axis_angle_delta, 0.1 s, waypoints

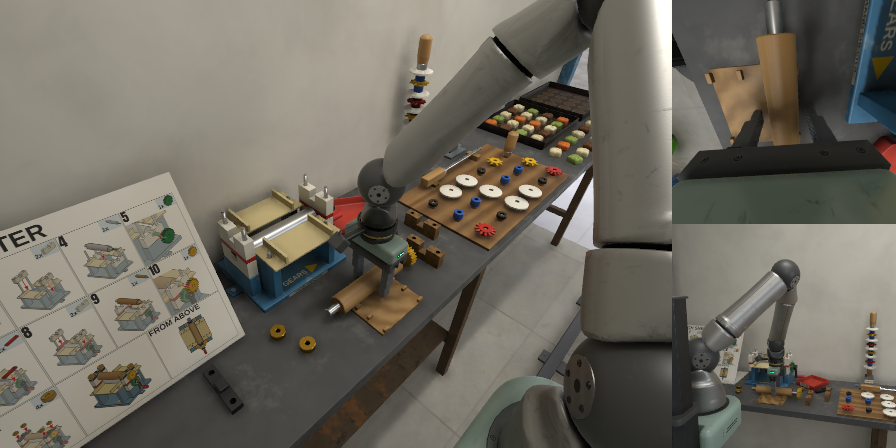R 422 -131 26, 0 0 -100, 100 0 0, 57. Base. Camera 111 284 569, 55 -56 -62, -70 -72 2

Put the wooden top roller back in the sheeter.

position: 0.0 -0.1 -0.3; rotation: -0.60 -0.43 -0.68 0.1
base: 0.0 0.0 0.0
